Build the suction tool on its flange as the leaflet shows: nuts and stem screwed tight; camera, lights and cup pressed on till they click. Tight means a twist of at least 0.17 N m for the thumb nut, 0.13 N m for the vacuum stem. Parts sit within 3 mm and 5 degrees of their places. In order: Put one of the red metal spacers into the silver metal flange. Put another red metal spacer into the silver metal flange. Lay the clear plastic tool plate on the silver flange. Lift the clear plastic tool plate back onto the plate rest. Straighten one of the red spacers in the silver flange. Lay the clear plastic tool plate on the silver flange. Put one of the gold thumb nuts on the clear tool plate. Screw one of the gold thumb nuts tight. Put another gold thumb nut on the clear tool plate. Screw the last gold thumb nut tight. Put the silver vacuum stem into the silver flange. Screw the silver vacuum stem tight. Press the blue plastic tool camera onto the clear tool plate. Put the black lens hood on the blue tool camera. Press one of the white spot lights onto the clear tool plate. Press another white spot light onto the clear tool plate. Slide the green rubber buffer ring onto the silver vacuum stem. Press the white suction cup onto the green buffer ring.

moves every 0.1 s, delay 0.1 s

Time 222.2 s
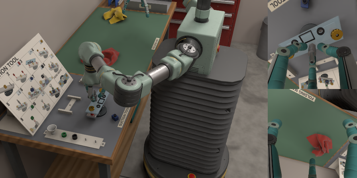C538 R503681658500600500464500407142t500418647i571541647m429541647e547647705 L452722518500600500500500400028t500522646i519489647m481489647e492669461

hold
L501498500
hold
hold
Lt500493501i495503500m505502500
Lt500490501
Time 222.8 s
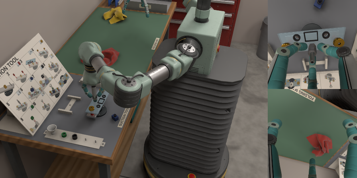C538 R503681658500600500464500407142t500418647i571541647m429541647e547647705 L452722518500600500515500401028t500522646i519489647m481489647e492669460

Lt500495500m505502500
Lt500495500i495503500m505503500
Lt500496498i497502498m503502498
Lt500489495i490506494m510506494
Lt500485492i484510489m516509490
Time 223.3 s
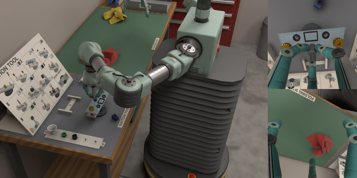C538 R503681658500600500464500407142t500418647i571541647m429541647e547647705 L452722518500600500515500401015t500515647i514492647m487492647e493669460

hold
L501498501500513500500t500485492i483510490m516509490
L501498501500536500500t500485492m516510490
L501498501500559500500i483510489e498493503
L501498501500572500500
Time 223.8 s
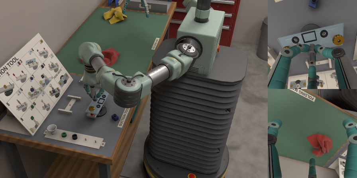C538 R503681658500600500464500407142t500418647i571541647m429541647e547647705 L452723518500600500493500400012t500513646i513492646m488493646e493669460

L501498501500576501500t500482491i480512488m519511488
L501498501500576500500t500481489i478513485m521512485
L502497501500576500500t500479488i476515483m523513484
L502498501500576500500m523514483e499493502
L502498500500577500500
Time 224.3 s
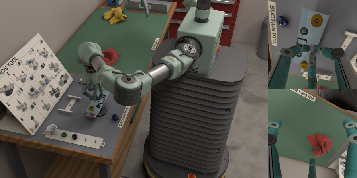C538 R503681658500600500464500407142t500418647i571541647m429541647e548647705 L452723518500600500405500470012t500513646i512492646m488493646e493666461

L502497500500577500500
L502497500500577500500
L501497500500576500500
L501497500501576500500
L501498500500576500500e499493502
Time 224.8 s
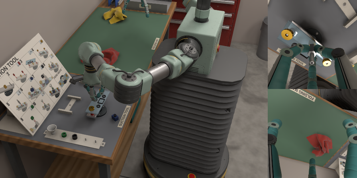C538 R503681658500600500464500407142t500418647i571541647m429541647e548647705 L452723518500600500423500564012t500513646i512492646m488493646e493665461

L501498500500577500500
L501497500500577500500
L501497499500577500500
L501498499500576500500
L501498500500576500500e499493502
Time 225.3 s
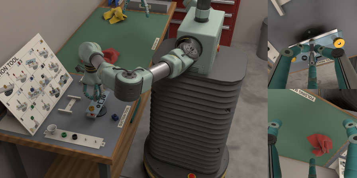C538 R503681658500600500464500407142t500418647i571541647m429541647e548647705 L453723518501600500534500594012t500513646i512493646m488493646e493662461

L500497500500576500500t500478487i477515483m524512484
L500497500500572500500
L500497500500565500500
L500497500501555500500
L500497500501546500500e499493503
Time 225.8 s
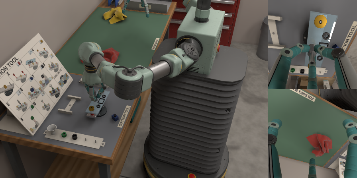C538 R503681658500600500464500407142t500418647i571541647m429541647e547647705 L453723518501600500597499523012t500513646i512492646m487493646e493660461

L500497500500537501500
L500497500500529501500
L500497500500520501500i480518484m526509484
hold
L500497499500505500500t500479488i483520485m527507484
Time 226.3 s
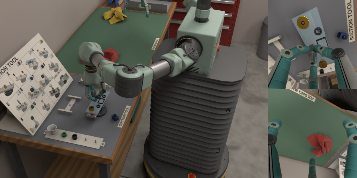C538 R503681658500600500464500407142t500418647i571541647m429541647e548647705 L453723519501600500599499483012t500513646i509490645m485496646e494659461

hold
hold
Lt499479488i484521485m527506484
L500497499500500501500t500484491i486512490m519507489
Lt500494497i496506497m508502497
Lt500501500i501500500m499500500
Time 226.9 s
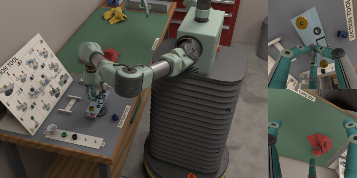C538 R503681658500600500464500407142t500418647i571541647m429541647e547647705 L453723519501600500598499482013t500513646i509490645m485495646e494659461

L500496499t500502500i502499500m499499500
L500495499t500503500i503499500m498498500
L500490499t500503500i503498500m497497500
L501483500t500512499i512496500m491492500
L501472501t500517498i513495500m490492500
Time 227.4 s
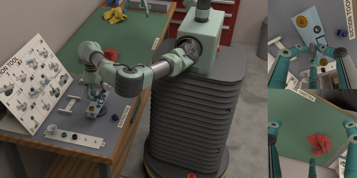C538 R503681658500600500464500407142t500418647i571541647m429541647e547647705 L452720518500600500598500482024t500520647i515487646m481492646e494658461

L503463500500497500500t500512499i512497500m492493500
L508456496500482500500t500505500m496496500
L515456491500464500500i503500501
L523471484500446500500
L530490479500437499500t500499500m500499500
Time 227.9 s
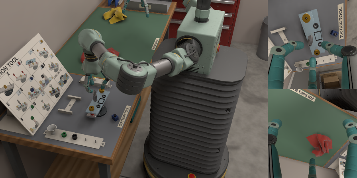C538 R503681658500600500464500407142t500418647i571541647m429541647e547647705 L456705516500600500599500515046t500532646i526484647m473485646e498655459

L534509477500432499500
L535520477499430499500
L533531478499429499500
L530541480499430500500
L524550484500436500500
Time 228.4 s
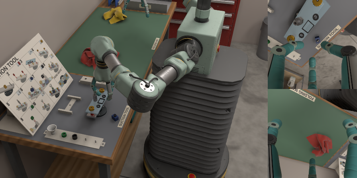C538 R503681658500600500464500407142t500418647i571541647m429541647e547647705 L468712507500600500550500587046t500531646i526484647m474485646e506666451

L518553488500445500500
L511545493500460500500
L507533497500473500500
L503518500
L502507500500494500500
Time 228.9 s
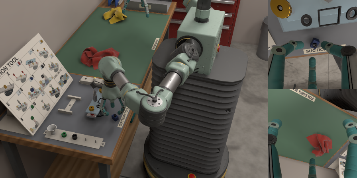C538 R503681658500600500464500407142t500418647i571541647m429541647e547647705 L474732503500600500485500599046t500531646i526484647m474485646e515678446

hold
hold
hold
L501503501
L501509501
L502515501500499500500
